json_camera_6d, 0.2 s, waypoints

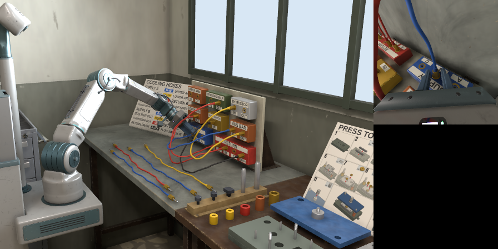R 28 44 1956, 73 68 -2, -40 45 80, 26. Base. Camera 611, 0 -97 -25
{"arm": {"position": [0.028, 0.044, 1.956], "rotation": [-0.555, 0.575, -0.602, -0.398, 0.452, 0.799], "gripper": 0.026}, "base": [0.000, 0.000, 0.000]}

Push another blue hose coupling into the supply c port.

{"arm": {"position": [-0.012, 0.023, 1.949], "rotation": [-0.552, 0.577, -0.602, -0.399, 0.451, 0.798], "gripper": 0.026}, "base": [0.000, 0.000, 0.000]}
